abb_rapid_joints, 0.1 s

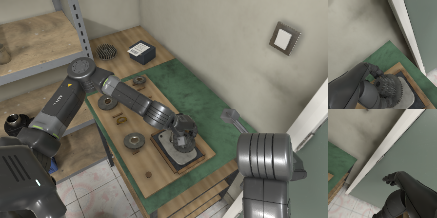R joints 117 24 -65 79 -110 103 -131, 580 -109 346, 0 0 -100, 100 0 0, 96, tips 15 -12 123, 21 106 124, 4 106 125, -13 107 122, -28 104 102. L joints 115 46 -100 111 65 -75 75, 549 176 124, 1 -1 -100, -99 -10 -1, 46, tips 15 -15 124, 24 -77 126, 6 -76 125, -10 -43 56, -22 -42 51. Torso joints 192. Base. Camera 259 -204 842, 30 58 -76, 89 -45 2
T_ROB_R: MoveAbsJ [117.3,23.6,-65.5,78.7,-110.2,102.6,-130.8], vmax, fine, tool0;
T_ROB_R: g_MoveTo 96.0;
T_ROB_R: Set_thumb [14.9,-12.0,123.1];
T_ROB_R: Set_index [21.1,105.6,124.2];
T_ROB_R: Set_middle [3.9,106.3,125.3];
T_ROB_R: Set_ring [-12.5,106.7,121.6];
T_ROB_R: Set_little [-28.2,104.3,102.2];
T_ROB_L: MoveAbsJ [114.7,45.6,-99.9,110.6,65.1,-75.4,75.5], vmax, fine, tool0;
T_ROB_L: g_MoveTo 46.3;
T_ROB_L: Set_thumb [15.1,-15.5,124.3];
T_ROB_L: Set_index [23.6,-77.4,125.6];
T_ROB_L: Set_middle [5.5,-76.1,125.2];
T_ROB_L: Set_ring [-10.5,-43.2,55.7];
T_ROB_L: Set_little [-22.0,-41.6,50.8];
Set_torso [191.9];
Set_base [0.0,0.0,0.0];

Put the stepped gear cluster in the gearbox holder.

T_ROB_R: MoveAbsJ [117.3,23.7,-65.5,78.8,-110.2,102.6,-130.8], vmax, fine, tool0;
T_ROB_L: MoveAbsJ [114.3,45.7,-100.1,110.8,64.6,-75.2,75.8], vmax, fine, tool0;
T_ROB_L: g_MoveTo 31.9;
T_ROB_L: Set_thumb [18.5,-58.5,109.3];
T_ROB_L: Set_index [21.1,-53.7,120.0];
T_ROB_L: Set_middle [5.4,-55.0,118.0];
T_ROB_L: Set_ring [-10.7,-43.5,55.5];
T_ROB_L: Set_little [-21.6,-41.6,50.8];
Set_base [0.0,-0.1,0.0];
